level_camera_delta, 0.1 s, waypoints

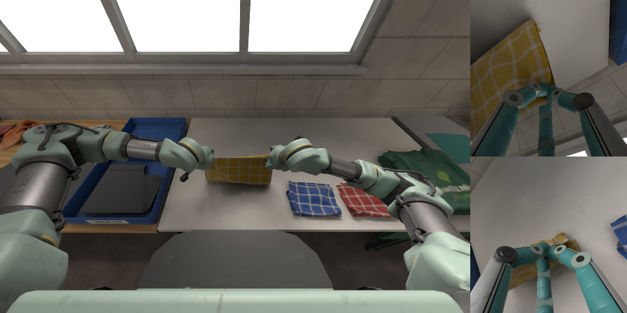R 161 502 423, -6 79 61, 33 60 -73, 1, tips 0 -7 144, -2 4 145, -15 -1 145. L -117 500 423, 4 79 61, -99 -4 12, 0, tips 0 4 147, 8 -1 147, -7 -9 147. Base. Head 0 49. Camera 1502, 0 75 66, 100 0 0

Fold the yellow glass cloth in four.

R500478535511500502521t500517489i478482477m530491480 L500477535511503500532t500477484i468514475m528522475 B500500500 E503499
